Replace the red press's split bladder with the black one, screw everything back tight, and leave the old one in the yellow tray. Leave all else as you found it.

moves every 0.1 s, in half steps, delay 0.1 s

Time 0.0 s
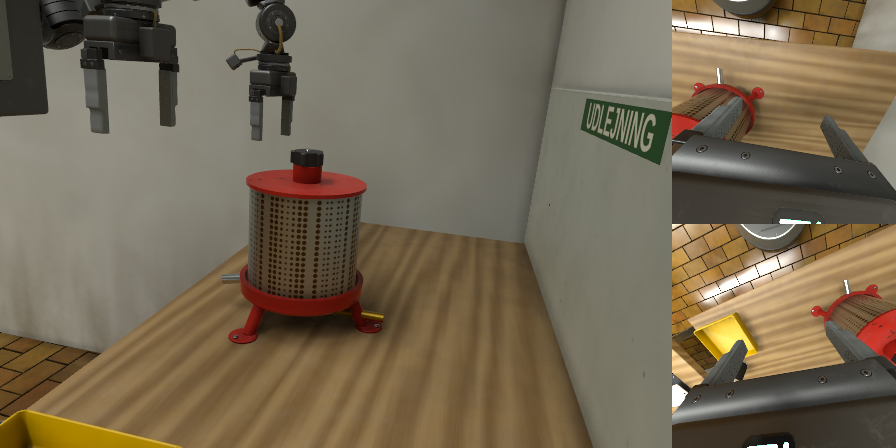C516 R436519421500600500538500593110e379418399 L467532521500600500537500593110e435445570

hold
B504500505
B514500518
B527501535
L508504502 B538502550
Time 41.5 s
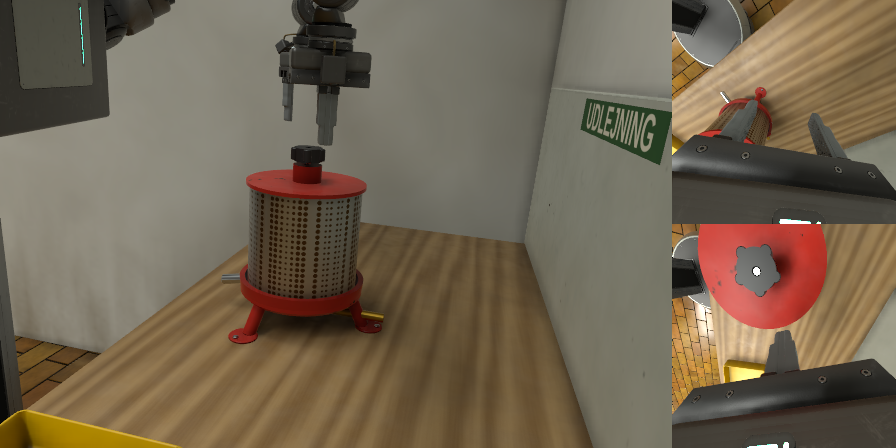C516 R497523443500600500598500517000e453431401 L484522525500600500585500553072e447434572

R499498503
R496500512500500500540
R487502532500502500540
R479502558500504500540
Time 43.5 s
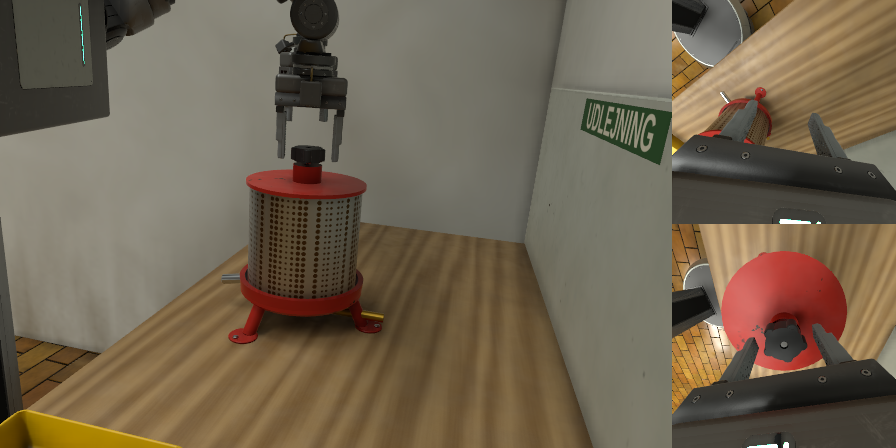C516 R490532463500600499600500502076e456439415 L484522525500600500585500553072e447434572

R500500500500502500460
R500500500500502500460
R500500500500500500460
R500498500500500500460
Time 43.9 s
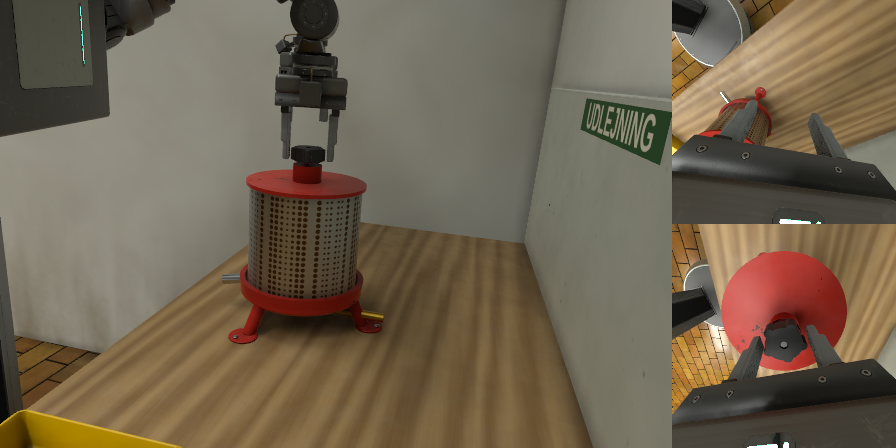C516 R490532463500600499600500501054e456439415 L484523525500600500585500553072e447434572

R500498500500500500490
R500498500502500499490
R500496500500500500490
R500486500500500500500
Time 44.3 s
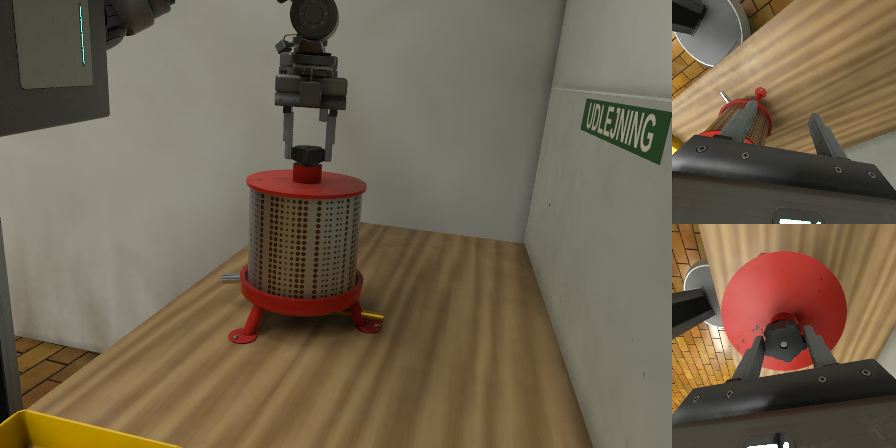C516 R490532463500600500600500501054e456439415 L484523525500600500585500553072e447434572

R500474500
R500454500
R501434496500502500500 L496498495500502500500
R509442472499516498500 L497498478500514500500
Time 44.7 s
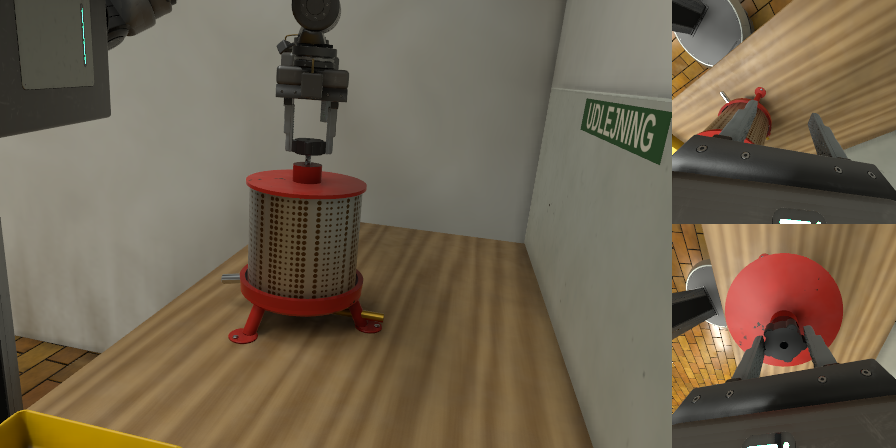C516 R490525463500600500600500500054e454435414 L484522525500600500585500552072e447434571

R521462442500530500500 L504502454500528500500
R531490416500542500500 L509502427500542500500
R536514399500550500500 L511502408500552500500
R535530397500556500500 L508500398500558500500e524490414
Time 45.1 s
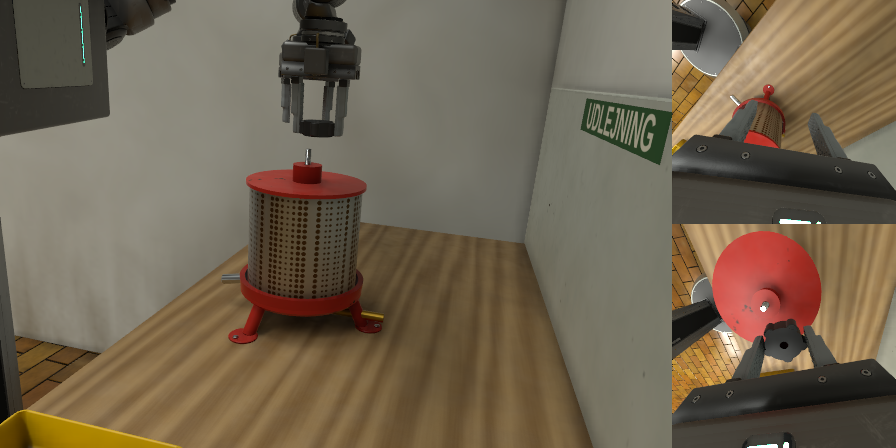C516 R495522448500600500596500472054e455434402 L486523512499600500596501526072e452434560

R532534401500560500500 L506500399499560498500e519488407
R530542408500560500500 L505500401499560498500
R529552412500564500500 L507500403499562498500
R529566418498566501500 L509502400500562500500
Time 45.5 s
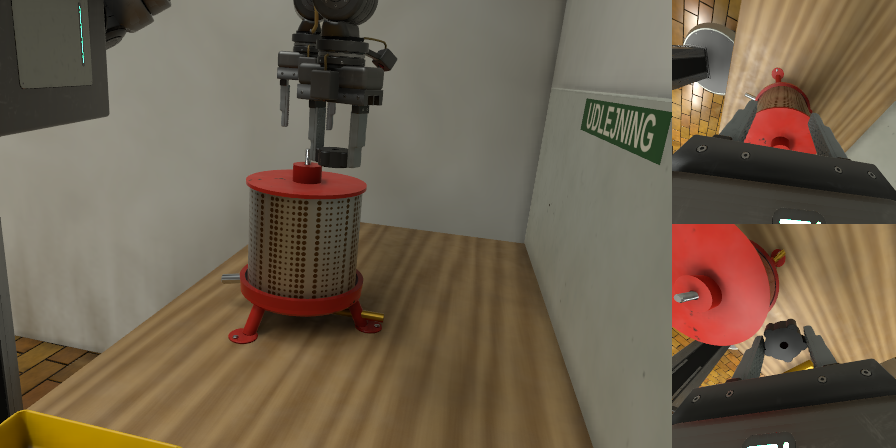C516 R502531428500600500574500433054e458443388 L487523490500600500598500481072e456432540

R528574427498566501500 L509502400500560500500
R521584438499568498500 L507502403498558501500
R516590448499568498500 L506500411497552499500e492500412
R513598462499566498500 L504500431499542498500
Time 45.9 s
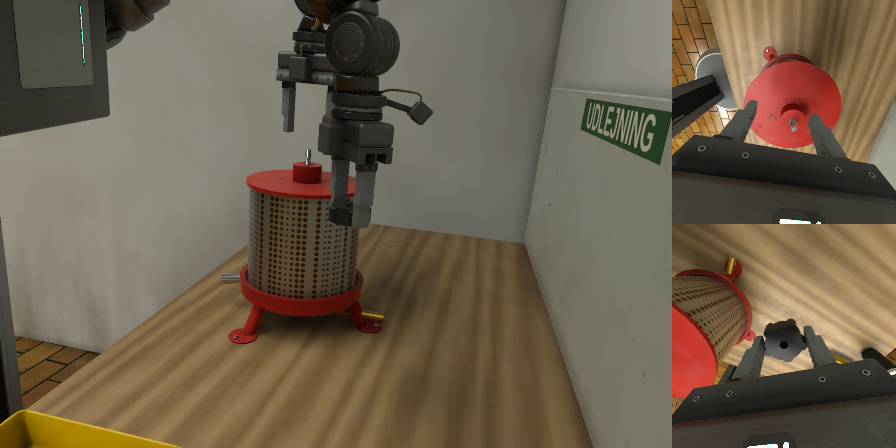C516 R507549414500600500533500406054e461457380 L489523470499600500582500443072e455433520

R510600473500562500500 L504498454499530498500
R507604483500560500500e511578494 L501500477500516500500
R503606491499558498500e508578504
R501608497499554498500
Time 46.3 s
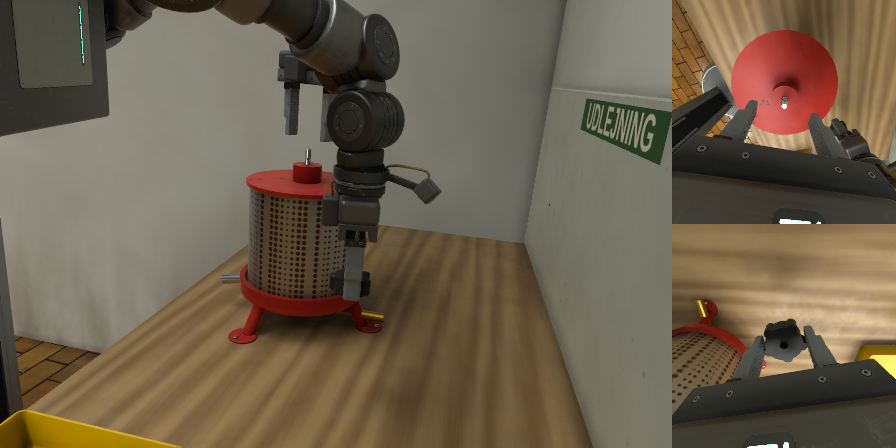C516 R509571409499600500488500401054e463474379 L489523463500600501573501432072e454433513

R500606500500554500500
R501600502500550500500
R498594501499546498500
R498572501499534498500
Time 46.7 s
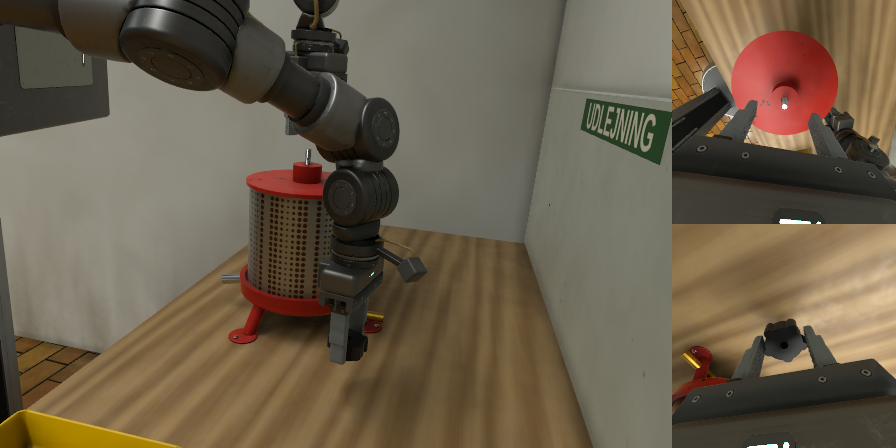C516 R509593409499600500453500412054e464492382 L489523463500600500573500432072e454433513

R500548500500520500500
R501534502500508500500
R500528500
R500516500
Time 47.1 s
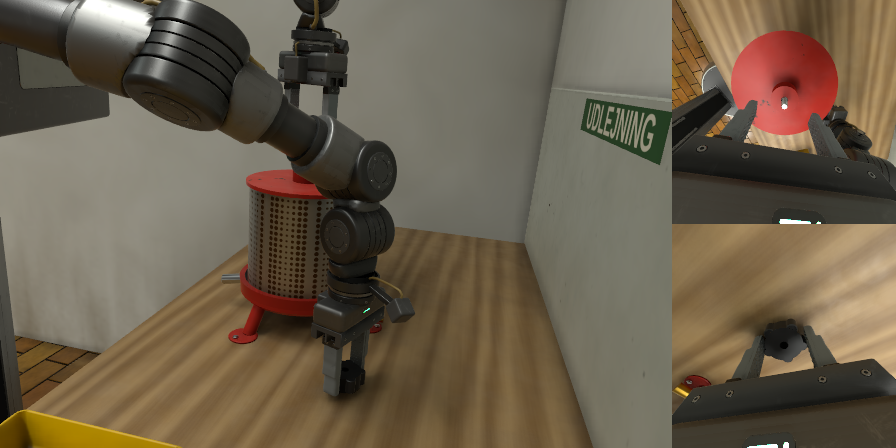C516 R509602409499600500445500417054e463499386 L489523464500600500573500432072e454433513

hold
hold
R498502501500500500514
hold
hold
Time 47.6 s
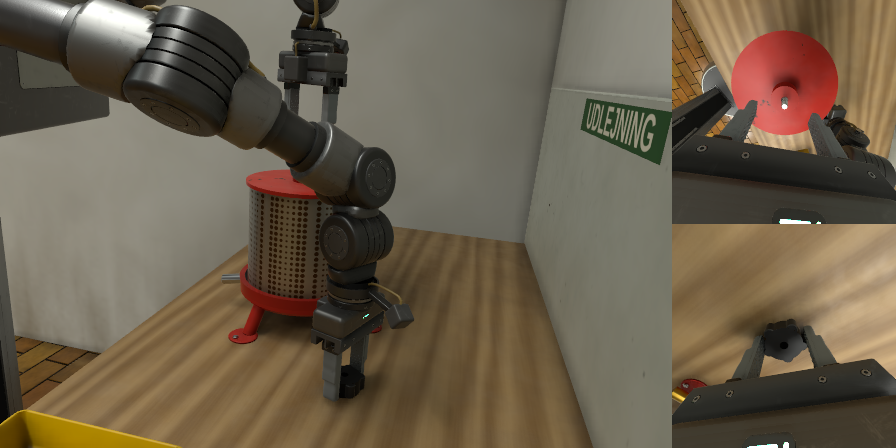C516 R509602409500600500445500417056e463500386 L489523464500600500573500432072e454433513

hold
R500494500 L500504500
R500478500 L501524502
R502458499500504500500 L503546501
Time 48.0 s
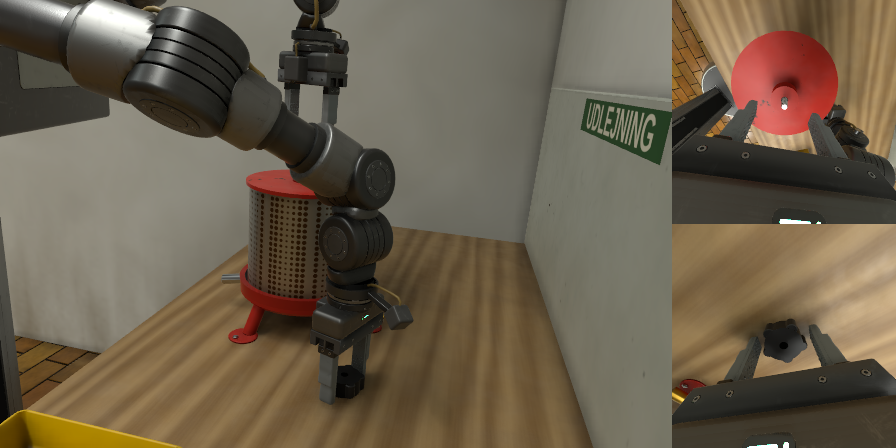C516 R509602409499600500445500416068e463499385 L490524464500600500573500432072e455434513

R502434499500514500500 L503560501
R500420500500528500500 L500562500
R498410501500542500500 L498552501
R498406501500552500500e501442477 L498536501
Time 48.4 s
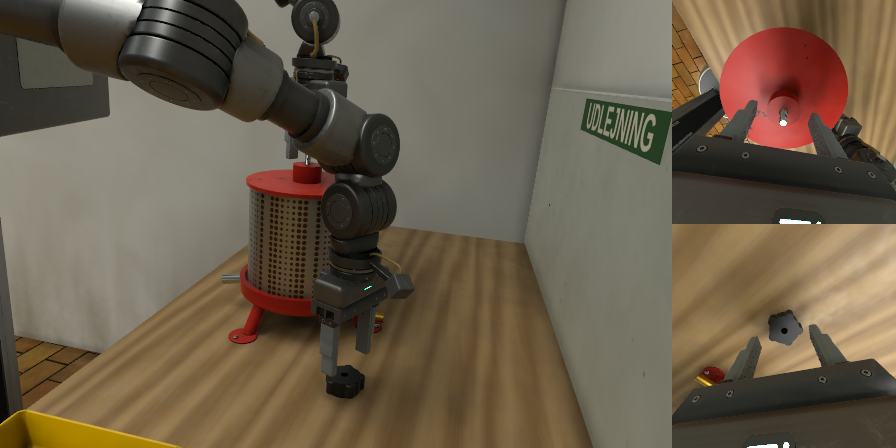C516 R509587409500600500434500425068e463489379 L490536464500600500573501432072e459442513

R500410500500552500500e501442483 L498518501
R500420500501548502500e501444489
R498438501501538502500e499446496 L500500500
R500456500500528500500e498458501
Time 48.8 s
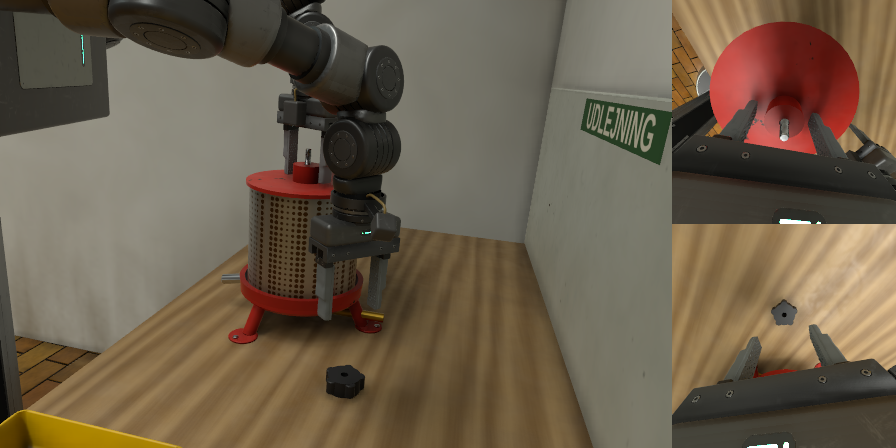C516 R509569409500600500411500454068e463477376 L490540464500600500573500432072e460443513

R500476500e499478503
R500492500501504502500e500492500
hold
R500502500500500500500
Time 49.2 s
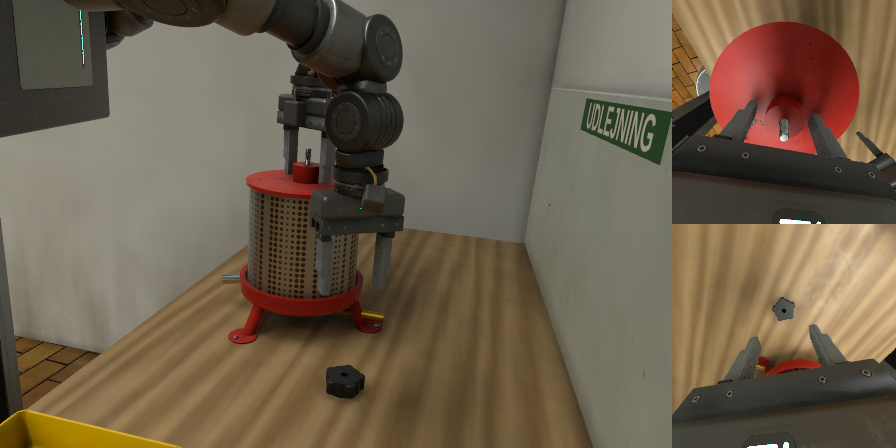C516 R509565409500600501407500462068e463474376 L490540464500600500573500432072e459443513

hold
hold
L500500500498500501460
L500500500498500501460
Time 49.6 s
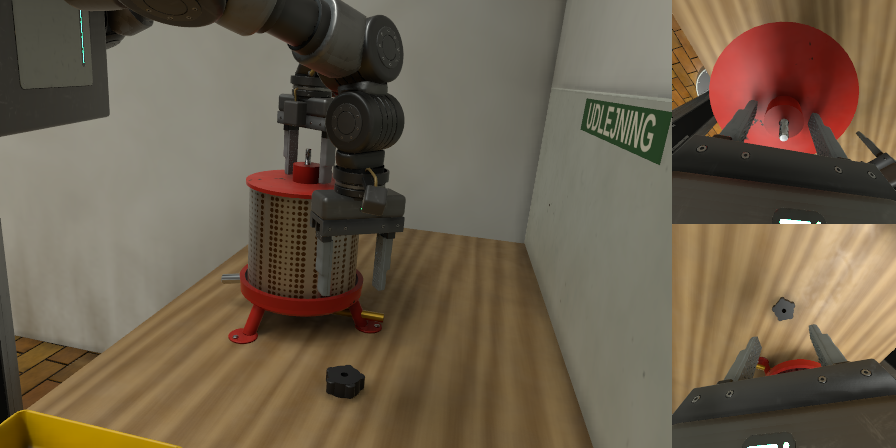C516 R509565409500600500407500462068e463474376 L490540464500600500573500432072e459444513

L500500500500500500460
L500500500500500500460
L500500500500500500460
L500500500500500500490
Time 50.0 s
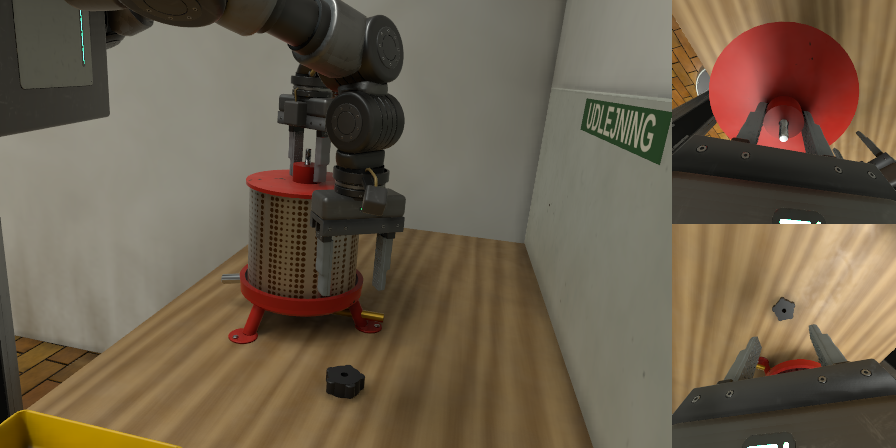C516 R509565409500600500407500462068e463474376 L490540464500600500573500432048e460444513

L500496500500500500490
L500482500500500500490
R500494500500502500500 L500462500
R499470503500512500500 L498438501
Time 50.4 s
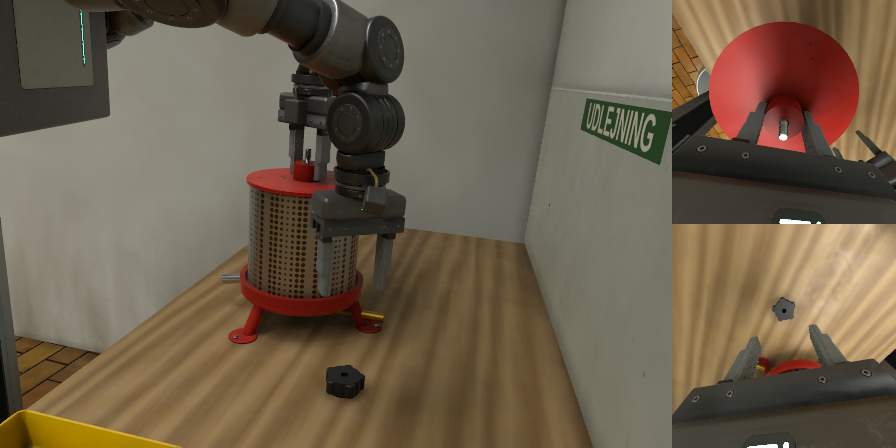C516 R509565409500600500407500463068e463474376 L490537464499600500573500432048e459442513

R496444506500524500500e496460499 L496422501499500498500e476450504
R493416511500536500500e493430504 L498416501e473448501
R490400520500548500500e489418510 L497420505e473452503
R486396534500556500500e488416521 L502436531e481458525
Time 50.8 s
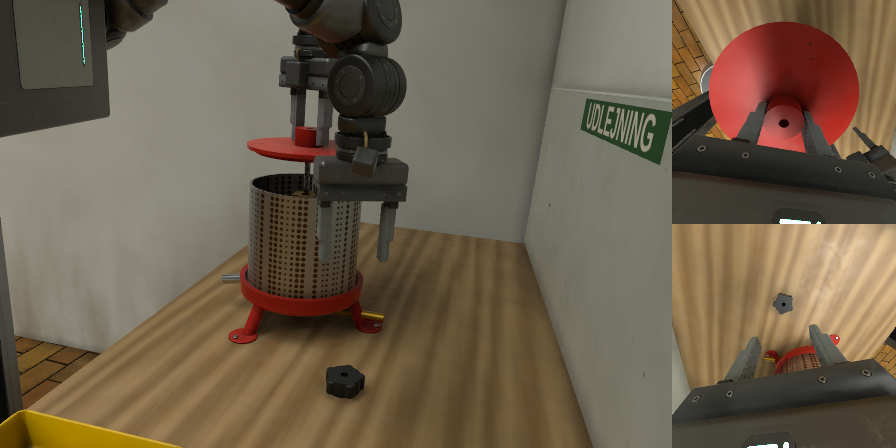C516 R508549411500600501401500487068e461461377 L490521464500600500573500432048e454432514

R482400548500562500500e487418532 L506454561e488466553
R477412565498564501500e487426542 L508480588e498478575
R472424579499564503500e489438550 L507504603e501490584
R467442591501564502500e492448558 L507516609e502498588
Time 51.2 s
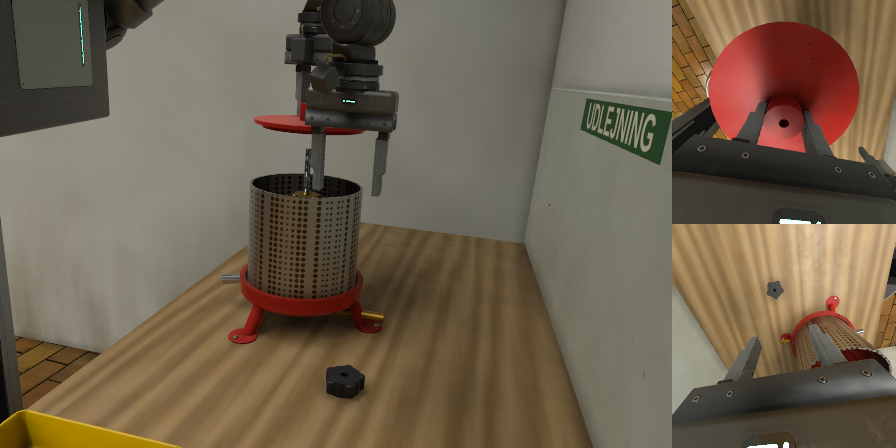C516 R504531424500600500405500532068e458446385 L491517480500600500573499432048e453427528

R465458598500560500500e491458562 L508518605e501502584
R464472601500556500500e495472567 L507520603
R463482603502554499500e500488568 L507526601e504524587
R462492601500550500500e500496570 L507536597e507538584
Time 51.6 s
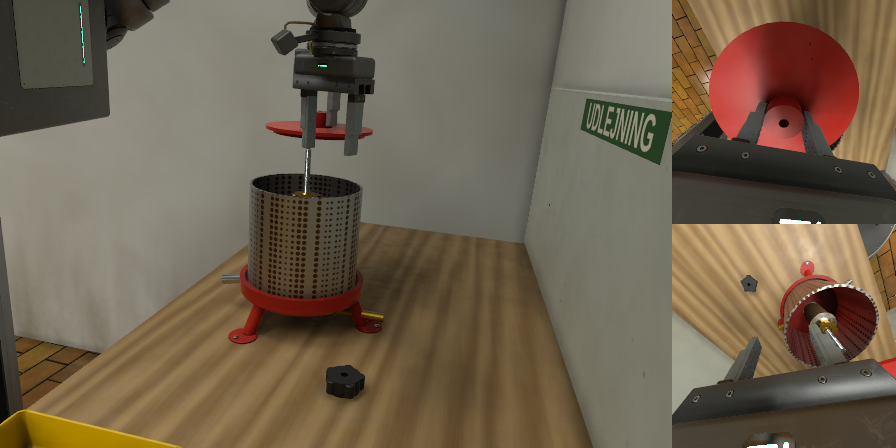C516 R497524442500600500424500565068e457440395 L493522500500600500573500432048e453428542

R464498599501544502500e497496573 L508546594e508550582
R472502579501534502500e496500558 L506558587
R479502556502526499500 L505570577e510562566
R489500525502514499500 L504578562e512570555
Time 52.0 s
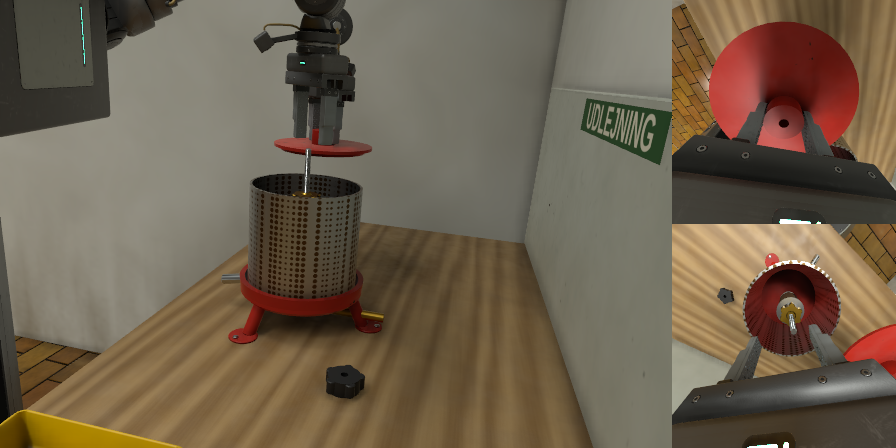C516 R490524463500600500447500585068e457439411 L495536522500600499573499432048e455441563

R496500506 L502584550e512572542
L503592539e513578533
L501598529e515582525
L499600517e515572508
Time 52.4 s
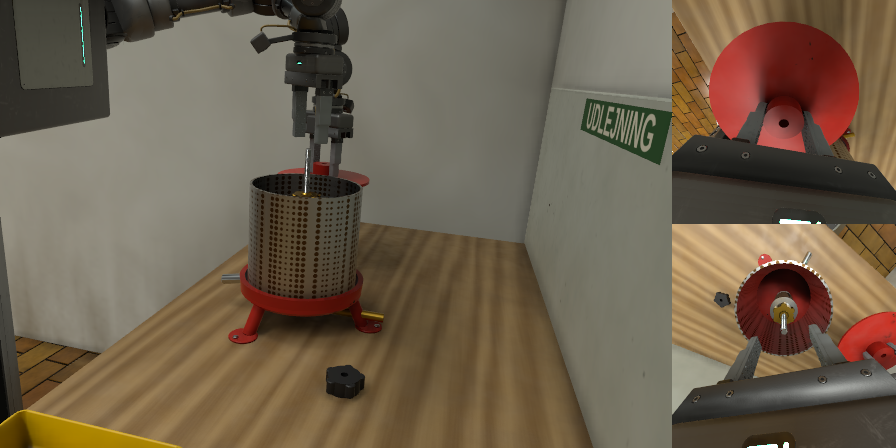C516 R490524463500600500449500586068e457440412 L495553530500600500573500432048e457454570

L499602509
L501600502
L499600498
L499596496
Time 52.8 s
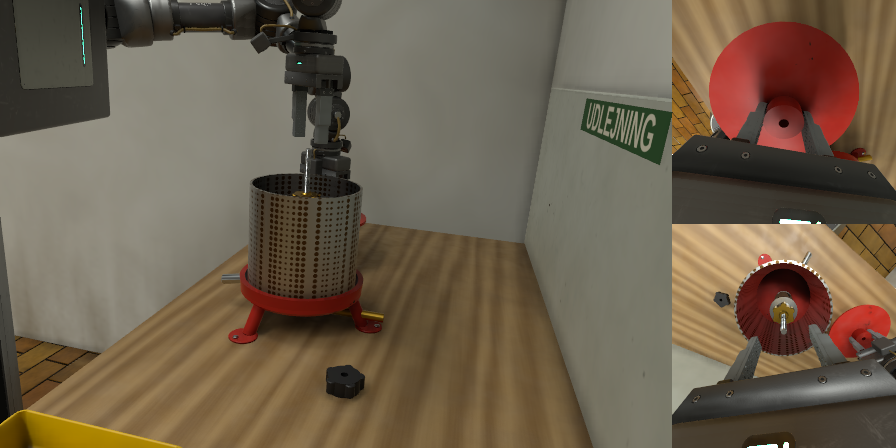C516 R490524463500600500449500586068e457440412 L495579532500600500573500432048e461474569

L497588497e507576489
L499566498
L499546498
L501528496
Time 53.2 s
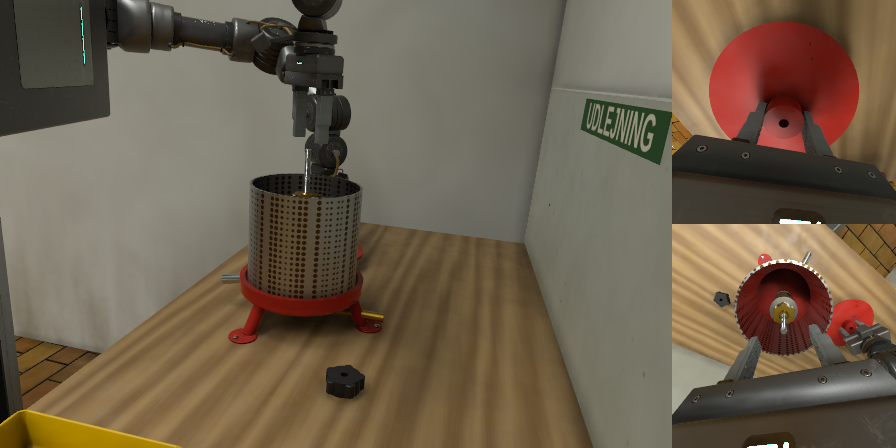C516 R490524463500600500449500586068e457439412 L495594532500600500573500432048e462485568

L497522497
L499512498
hold
hold
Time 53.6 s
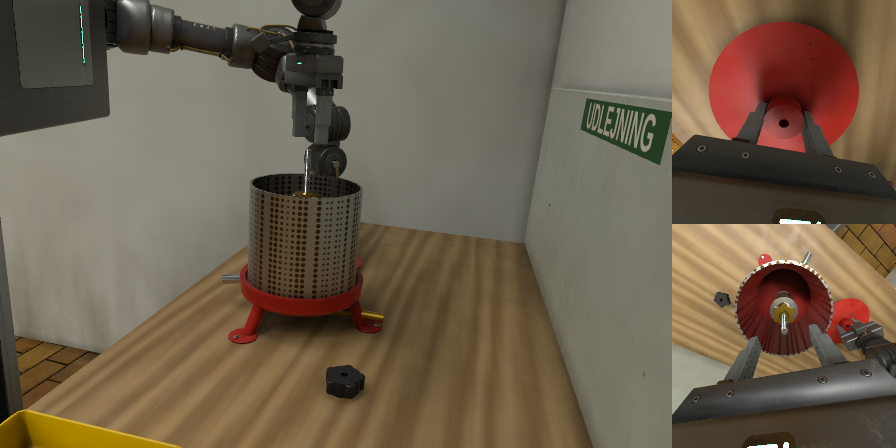C516 R490524463500600500449500586068e457439412 L495598532500600500573500432048e462490566

hold
L498502501500500500520
hold
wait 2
L500500500
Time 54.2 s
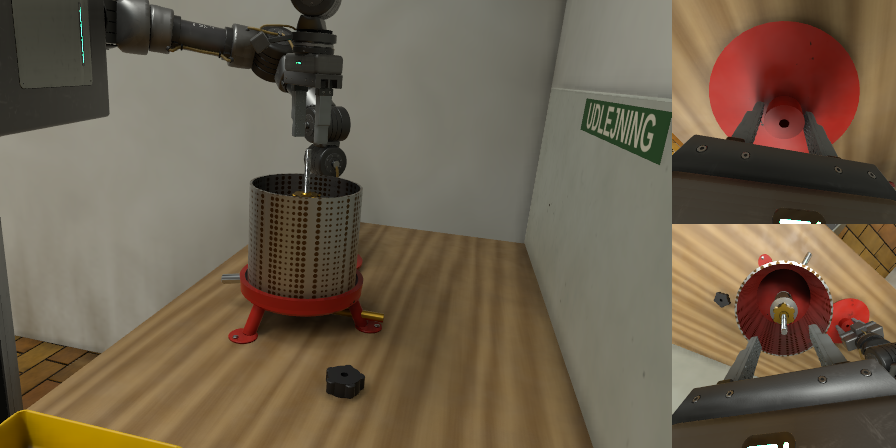C516 R490524463500600500449500586068e457439412 L495599532500600500573500432067e462490566

hold
R500512500500504500500 L499486498
R500536500500512500500 L500462500
R500558500500520500500 L506436500501508497500
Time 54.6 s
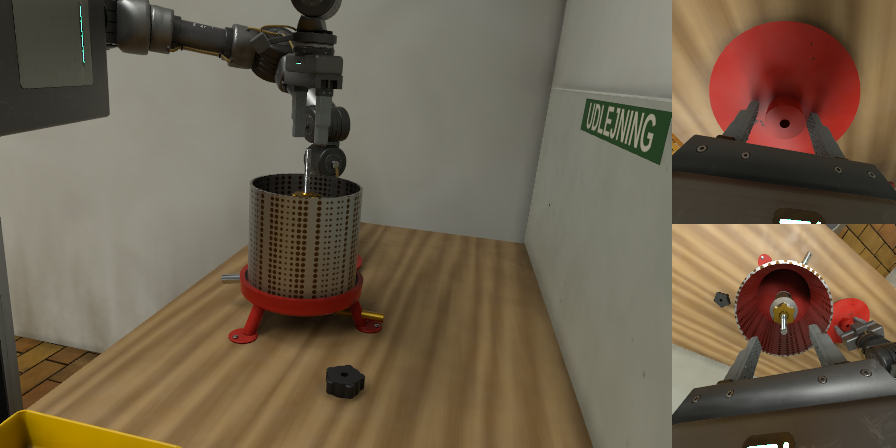C516 R490526463500600500451500587068e458442412 L495597532500600500573500432068e462488567

R499570498500524500500 L512416498503524495500
R499572498500524500500 L518404496504538494500
R499568498499524498500 L522398497506548494500
R500558500499518498500 L524398496506552492500e494416496
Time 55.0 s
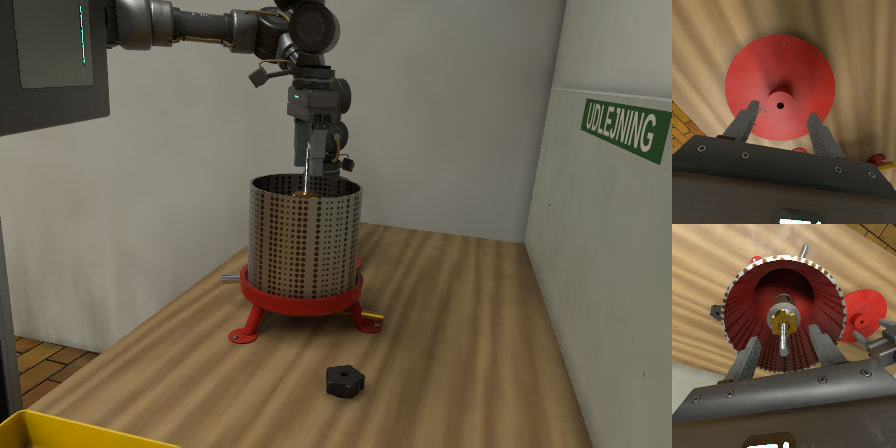C516 R490540463500600500466500594068e462453411 L498579531504600502558499419068e461473568

R498544501500510500500 L522398497506554492500e489414497
R498526501 L523400494503552491500e484424503
R498512501 L523398494503554491500e479426507
L523400494501552489500e477432508
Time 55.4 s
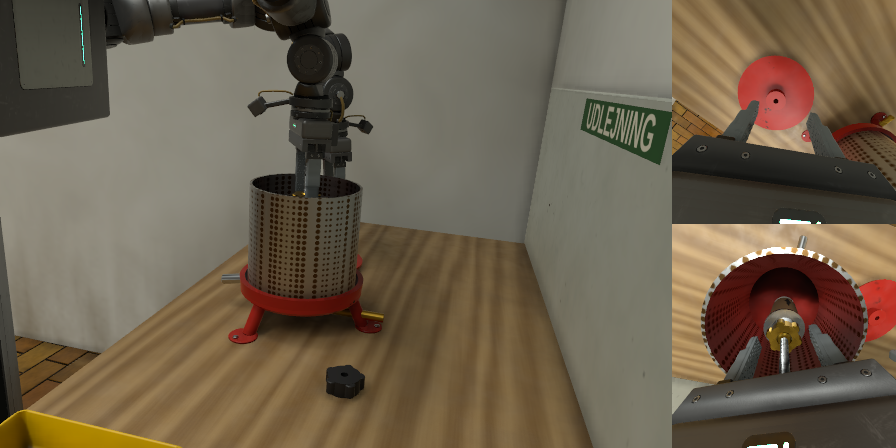C516 R490549463500600500472500596068e463458412 L503557531512599502522499403068e458456569

L523406494501550489500
L521418495499542492500
L515438495500532494500e485476511
L509462497499520496500e491492511
